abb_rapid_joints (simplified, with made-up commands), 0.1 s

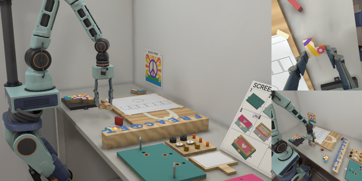R joints -5 13 -25 139 11 30 63, 321 -100 84, 0 0 -100, -100 4 0, 54. Torso joints 353. Base. Camera -283 -1800 586, 41 88 -24, 91 -42 -1
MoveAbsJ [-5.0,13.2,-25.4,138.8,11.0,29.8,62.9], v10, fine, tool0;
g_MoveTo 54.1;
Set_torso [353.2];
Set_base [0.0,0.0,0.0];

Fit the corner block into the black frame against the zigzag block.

MoveAbsJ [-5.5,12.7,-19.8,138.3,7.9,30.6,49.0], v300, fine, tool0;
g_MoveTo 44.5;
